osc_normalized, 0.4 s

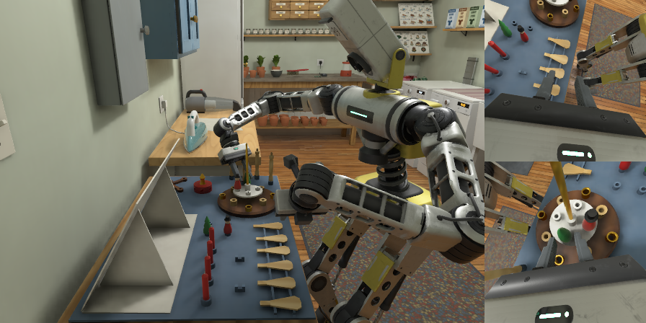R 384 -238 83, -18 64 -75, 97 22 -4, 35. L 414 176 158, -20 -67 -72, -96 27 1, 39. Base. Camera 768 796 562, -32 -88 -35, -94 34 0

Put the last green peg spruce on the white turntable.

[0.066, -0.155, 0.242, 0.001, -0.015, -0.001, 0.37, 0.207, -0.290, -0.091, 0.089, 0.032, 0.406, 0.29, 0.000, 0.000, 0.000]
